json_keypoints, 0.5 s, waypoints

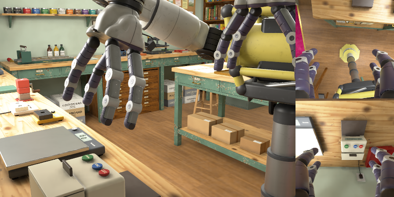R 809 -211 240, 34 -10 -94, 24 97 -2, 199, tips 29 -112 235, 29 113 235, -29 113 235, -29 -112 235. L 465 49 315, 0 0 -100, -20 -98 0, 202, tips 29 117 235, 29 -117 234, -29 -117 234, -29 117 234. Camera 1235 333 423, -73 -64 -24, -66 75 -1
{"right": {"points": [768.3, -198.9, 352.6, 782.7, -317.2, 242.1, 834.7, -104.2, 238.3], "thumb": [29.5, -112.4, 234.7], "index": [29.5, 112.5, 234.5], "middle": [-29.5, 112.5, 234.5], "ring": [-29.5, -112.5, 234.5]}, "left": {"points": [464.6, 49.0, 435.4, 442.8, -59.4, 315.1, 486.4, 158.0, 315.6], "thumb": [29.5, 116.9, 234.5], "index": [29.5, -116.9, 234.5], "middle": [-29.5, -116.9, 234.5], "ring": [-29.5, 116.9, 234.5]}}

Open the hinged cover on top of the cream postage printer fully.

{"right": {"points": [814.5, -161.1, 295.9, 844.6, -281.2, 190.9, 896.9, -68.7, 190.9], "thumb": [29.5, -112.4, 235.1], "index": [29.5, 113.0, 234.8], "middle": [-29.5, 113.0, 234.8], "ring": [-29.5, -112.2, 234.8]}, "left": {"points": [464.6, 49.4, 435.3, 442.8, -59.3, 315.3, 486.4, 158.1, 315.3]}}
